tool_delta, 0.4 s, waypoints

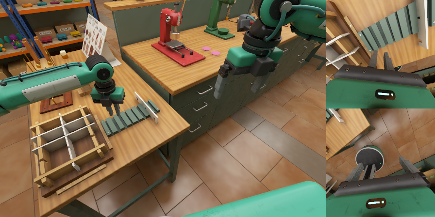R 210 263 325, 0 100 0, 98 0 22, 110. L -205 456 420, 0 100 0, 100 0 -1, 19. Base. Camera 570, 0 72 70, 100 0 0

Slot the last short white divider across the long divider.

R500501501 L560612502500501448500 B500500500
